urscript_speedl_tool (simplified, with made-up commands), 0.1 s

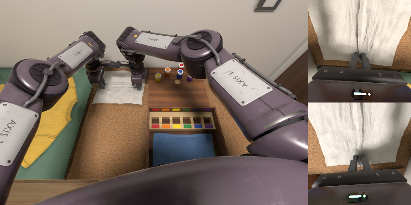R -81 586 482, -1 100 0, 2 0 100, 15. L -277 587 489, -1 100 0, -2 0 -100, 13. Base. Camera 600, 0 84 54, 100 0 0

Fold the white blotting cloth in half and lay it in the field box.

right: speedl(in_tool([0.000, 0.000, 0.000, 0.00, 0.00, 0.00]), a=5)
right: rq_move(238)
left: speedl(in_tool([0.000, 0.000, 0.000, 0.00, 0.03, -0.01]), a=5)
left: rq_move(241)
set_base([0.000, 0.000, 0.00])
